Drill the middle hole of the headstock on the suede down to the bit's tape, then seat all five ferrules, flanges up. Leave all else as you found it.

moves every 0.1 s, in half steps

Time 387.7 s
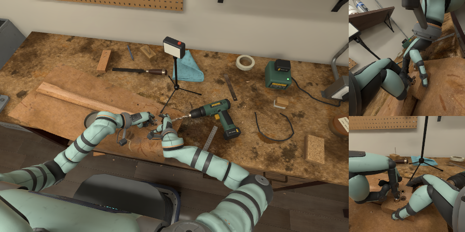C563 R469682336436571530542498591067t511498605i518577606m503578606e550645264 L464677334533594509421533448000t518463567i514458605m505464562e374670280

hold
Li501503499
hold
hold
L499504497i500504499
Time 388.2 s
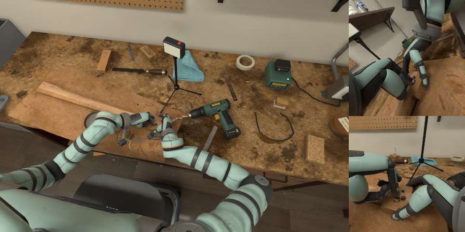C563 R469682336436571531542498591067t511498605i518577606m503578606e550645263 L464677334533594510421533448000t518463567i515459605m505464562e374670280

L499506497
hold
L498506499
hold
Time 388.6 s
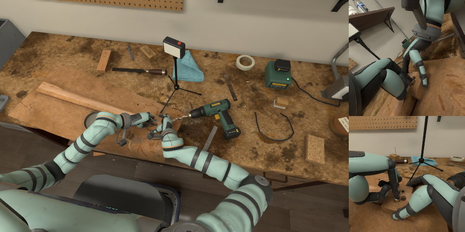C563 R469682336436571531542498591067t511498605i517577606m503578606e550645263 L464678334534594510421533448000t518463567i514458605m505464562e374671280

Rt505526500m501491499 Li501505498
hold
L498508499i501506498
L498512499i500505498
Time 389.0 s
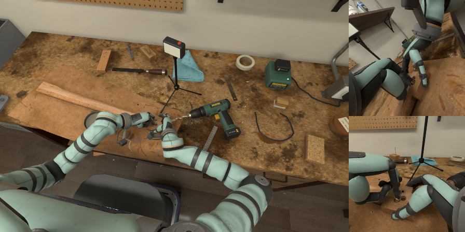C563 R469682336436571530542498591067t512498605i518577606m503577606e550645264 L464678334534594510421533448000t518463567i514457606m505464562e374670280

Li501506498
Li501507497
Li501507497
Li501507497
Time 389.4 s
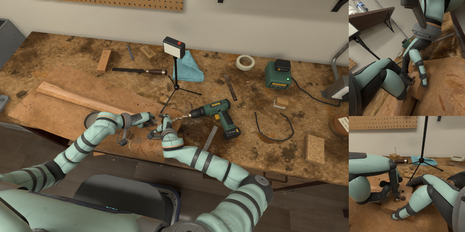C563 R469682336436571530542499591067t512498605i518577606m503577606e550645264 L464678334534594510421534448000t518463567i514459605m505464562e374671280

hold
Rt505526500i499483500 L496504495
L495500497
L493500496
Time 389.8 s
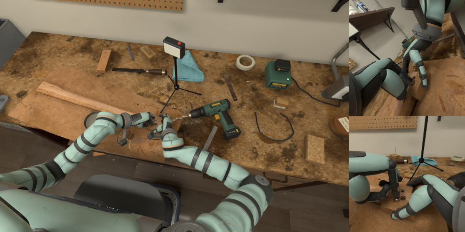C563 R469682336436571530541499591067t513498605i517577606m503577606e550645264 L464678334533594510421533448000t518463567i515461604m505464562e374670280

L491502495
L491502495i501506497
L491504495i501506497
hold
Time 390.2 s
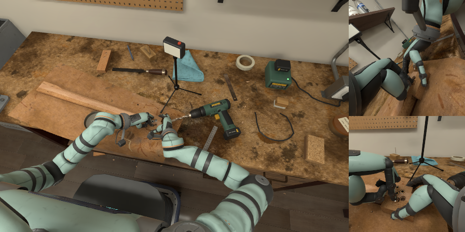C563 R469682336436571530541499591067t513497605i517577606m503577606e550644264 L463677333534594510421534448000t518464568i515462604m505464562e373671280

Li500502498
hold
Li500502499
Li500501499
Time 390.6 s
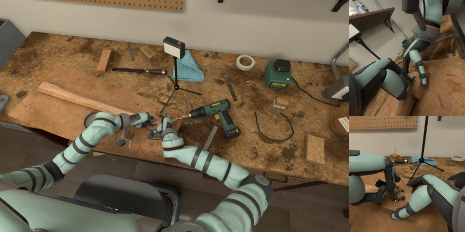C563 R469682336436571530541499591067t513497605i517577606m503577606e550644264 L463677333534594510421533448000t518464568i515462604m505464562e373671280

Li500500499
L497506498i500500499
Li500499499
L498506499i500501499
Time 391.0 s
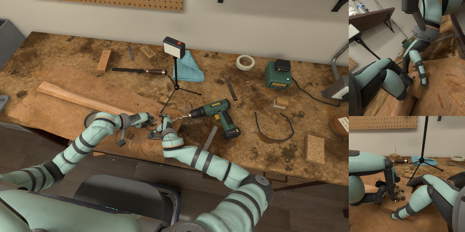C563 R469682336436571530541499591067t513497605i517577606m503577606e550644264 L463677333533594510421533448000t518464568i515461604m505464562e373671280

L500506500i500500499
L502506501i500500499
Li500499499
L498504499
